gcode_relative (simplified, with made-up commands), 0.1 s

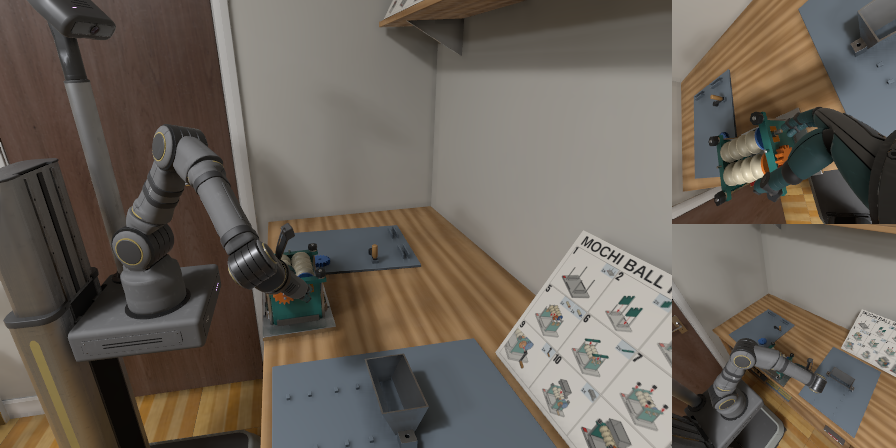R 390 -128 985, -9 97 -23, 60 -13 -79, 74, tips 13 -4 104, 20 82 105, 6 82 106. Base. Camera 405 -881 1391, 11 92 -37, 99 -13 -5

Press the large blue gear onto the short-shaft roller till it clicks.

G91 G1 X7.0 Y16.1 Z10.9 A-3.9 B0.2 C0.6 S73.9
